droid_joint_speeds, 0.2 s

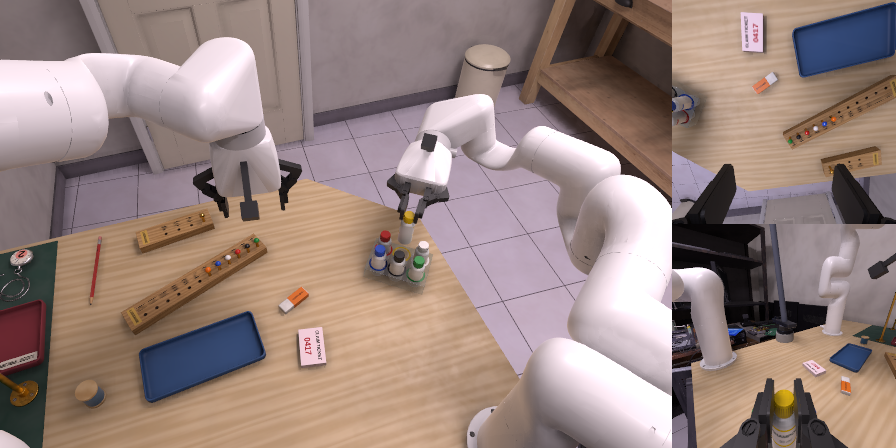R joints 131 -89 -102 73 -10 124 -108, 455 -271 1016, -86 50 -9, 50 86 0, 19. L joints 22 9 17 109 -3 62 -140, 463 16 1072, 0 0 -100, 0 100 0, 89. Camera -65 -29 1625, 63 -12 -76, -18 -98 0

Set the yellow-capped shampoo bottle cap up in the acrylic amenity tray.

[0.04, -0.15, -0.08, -0.08, -0.19, -0.02, -0.14, 1.00, 0.00, 0.00, 0.00, 0.00, 0.00, 0.00, 0.00, 0.00]
